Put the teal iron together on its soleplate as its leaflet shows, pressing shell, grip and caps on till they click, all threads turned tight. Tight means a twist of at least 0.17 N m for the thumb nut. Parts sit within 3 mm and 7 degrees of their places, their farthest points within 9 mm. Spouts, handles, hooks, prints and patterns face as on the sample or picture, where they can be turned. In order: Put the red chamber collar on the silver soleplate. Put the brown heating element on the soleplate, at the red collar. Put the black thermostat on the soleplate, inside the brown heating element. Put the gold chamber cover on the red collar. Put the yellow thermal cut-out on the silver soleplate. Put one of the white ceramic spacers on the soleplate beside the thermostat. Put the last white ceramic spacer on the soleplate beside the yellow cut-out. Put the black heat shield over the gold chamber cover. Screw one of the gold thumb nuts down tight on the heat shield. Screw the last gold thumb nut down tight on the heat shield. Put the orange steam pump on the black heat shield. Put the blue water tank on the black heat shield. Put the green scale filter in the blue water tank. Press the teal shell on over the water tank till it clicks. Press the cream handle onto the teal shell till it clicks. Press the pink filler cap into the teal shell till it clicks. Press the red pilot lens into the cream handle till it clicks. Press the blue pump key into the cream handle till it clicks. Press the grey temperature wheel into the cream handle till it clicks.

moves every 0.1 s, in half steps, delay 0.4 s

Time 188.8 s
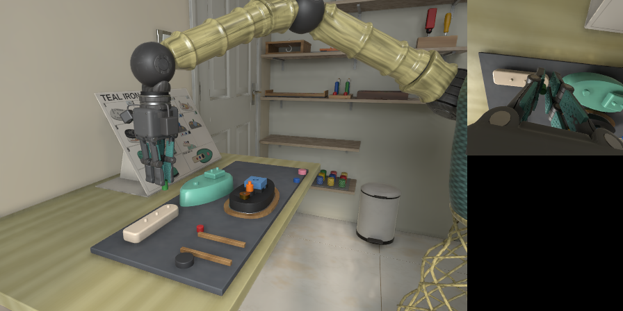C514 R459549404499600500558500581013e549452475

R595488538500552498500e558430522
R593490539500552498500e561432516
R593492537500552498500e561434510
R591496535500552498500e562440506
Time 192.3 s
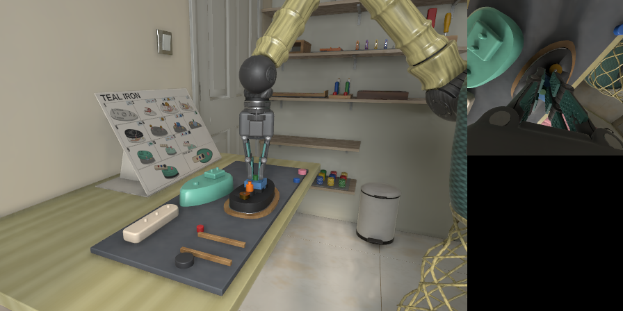C514 R514554426500600500599500488013e579414485

hold
hold
hold
R502490500
R498478500500502500540
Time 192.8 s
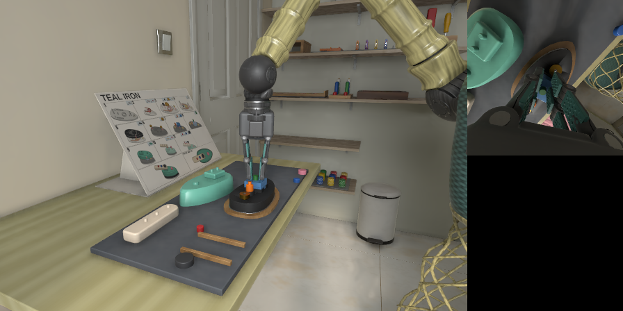C514 R514554426500600501599500488018e579413484

R482468498500508500540
R462464498500516500540
R436474500500526500540e485512490
R416488500500534500540e470526481
R406502499500536500529e461534470
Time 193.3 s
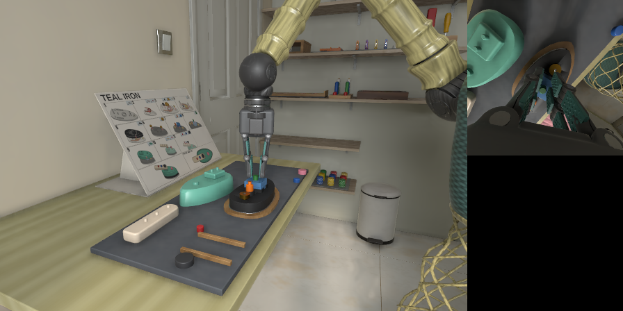C514 R514552426500600501599500487018e580412484

R406512497500536502500e457538464
R414526498500536502500
R424538500500532502500
R448542499500520502500
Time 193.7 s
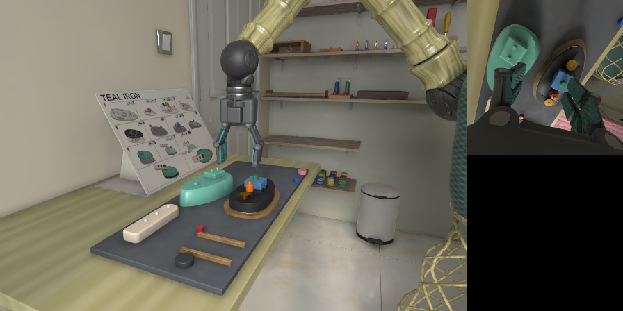C514 R501546426500600500595500469083e577415482

R474540499500510502500
R492528499500504502500
R498516500e492508501
Re497504506
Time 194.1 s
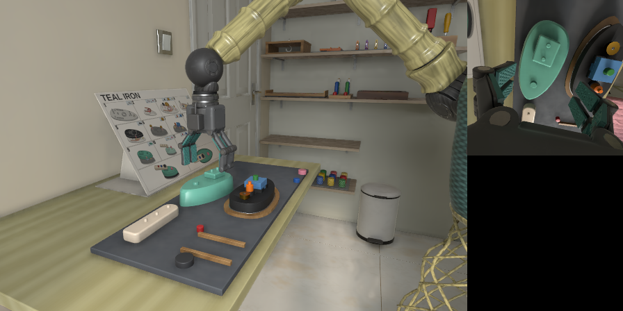C514 R482551426501600500584499445101e567424474

hold
hold
R500498498
hold
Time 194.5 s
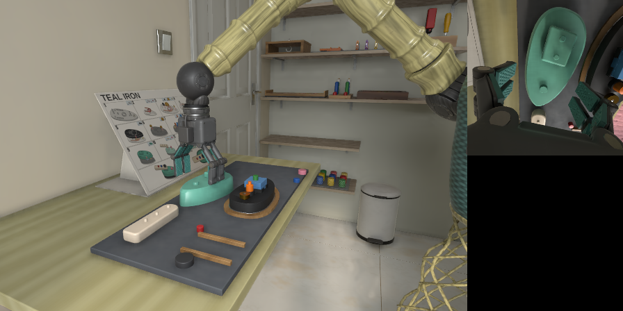C514 R478558426500600500581500441101e563429472

hold
R500512498
R500526498500502500500e494506477
R500538498e493508465
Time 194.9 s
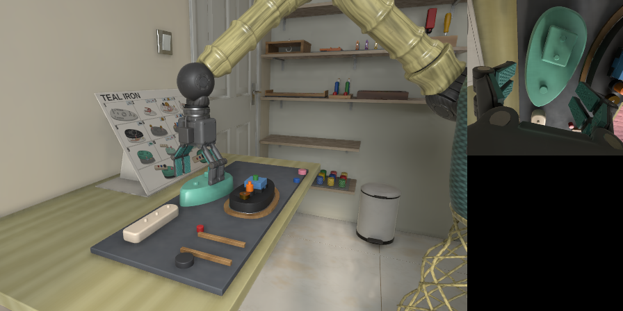C514 R478558426500600500581500441101e563429472

R500542498
R502532500
R500518502
R500506500
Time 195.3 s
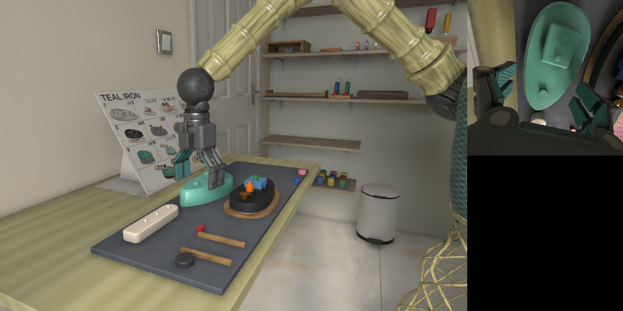C514 R478562426500600500580500441101e563430470

hold
R500500500500500500477
hold
hold
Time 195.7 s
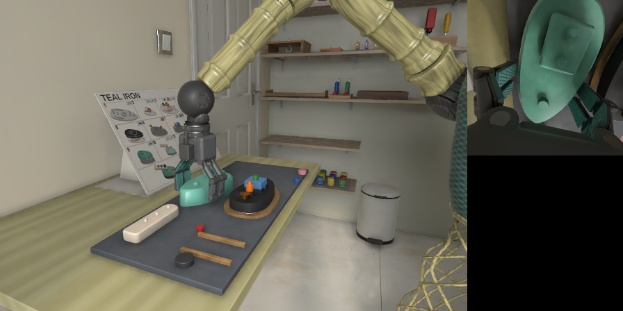C514 R478568426500600500580500440101e561433466

hold
hold
hold
R500488500
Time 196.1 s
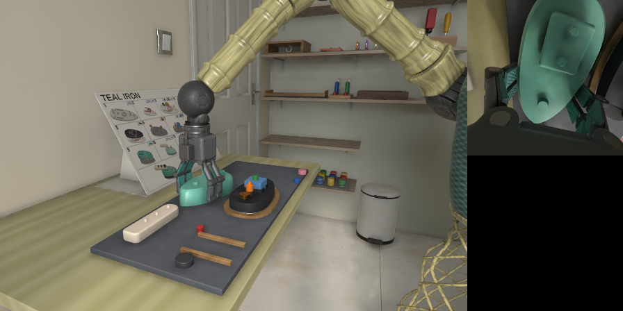C514 R478568426500600500580500440088e561433466

R502472500500496500500
R506448501500486500500
R512432499500474500500e525468529
R518442500500460500500e520474538
R522464500500448500500e514484542
R522482500500442498500e506494543
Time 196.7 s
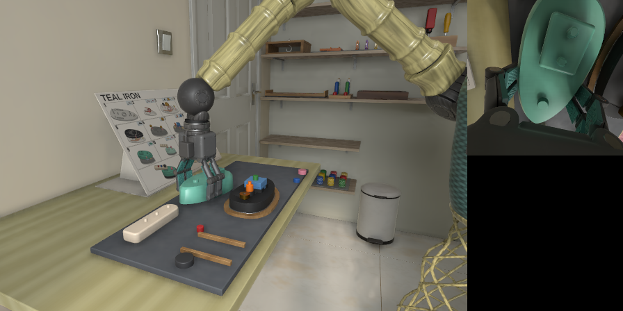C514 R478566426500600500581500441088e562431467

R522488500502442498500e504500543
R524492500500442500500e502502542
R524492500500442500500e502502542
R524490500500444498500e502504542
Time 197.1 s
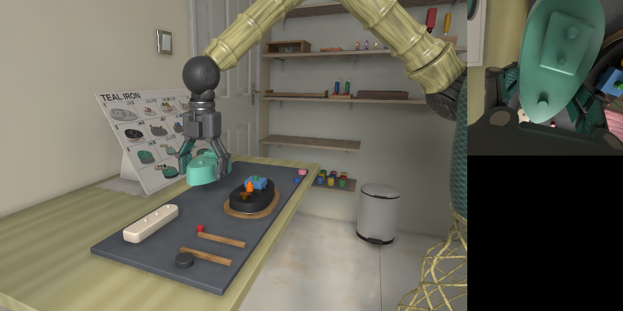C514 R482554426499600500595500468088e566425475

R524492500500444498500e502506540
R524492500500442500500e502506540
R524490500500442500500e502506540
R524490500500442500500e502508538
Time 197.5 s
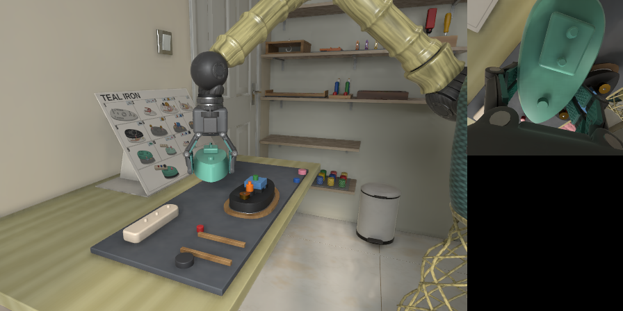C514 R487551426500600500599500512088e567425484

R524492500500442498500e500510536
R522492500500444498500e500512536
R524492498500444500500e500512536
R524490500500442500500e502512536
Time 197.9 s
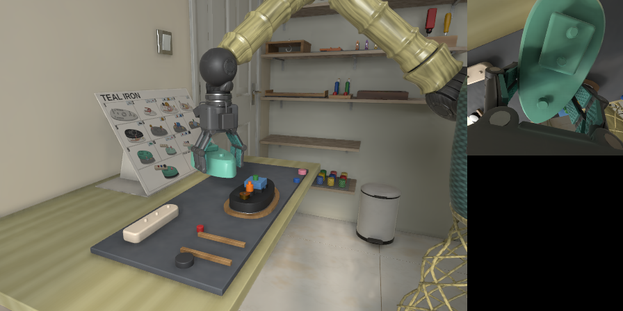C514 R492549426500600500584500554088e568426493

R524490500500442500500e503512534
R522492500500442500500e501514534
R522492500500442500500e501514534
R524490500500442500500e501514532
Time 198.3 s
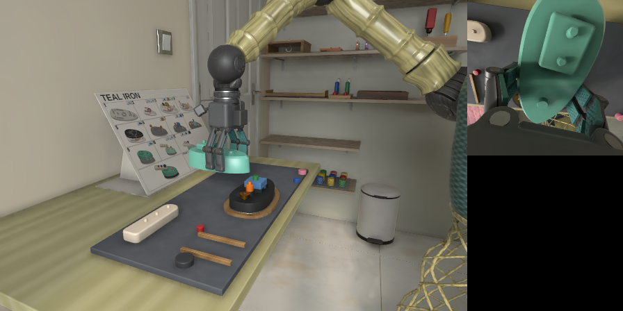C514 R497548426500600500553500585088e568429501

R524490500500444500500e501514530
R524492498500444498500e501514528
R522492498500442498500e499516528
R524492500500442500500e501516528
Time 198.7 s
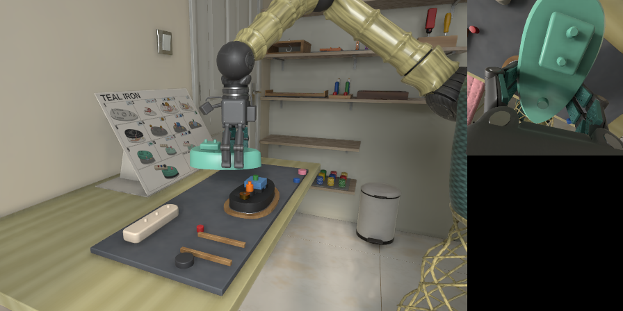C514 R501546427500600500516500599088e569432509

R524490500500442500500e503514528
R524490500500442500500e501516526
R522492500500442500500e500516524
R522502500500444500500e498518524
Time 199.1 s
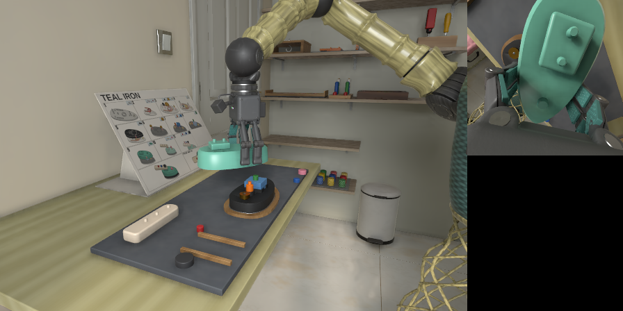C514 R507544427500600500466500594088e569435515

R522512500500446500500e494522520
R518530500500458498500
R510540499500474498500
R504534498500488500500
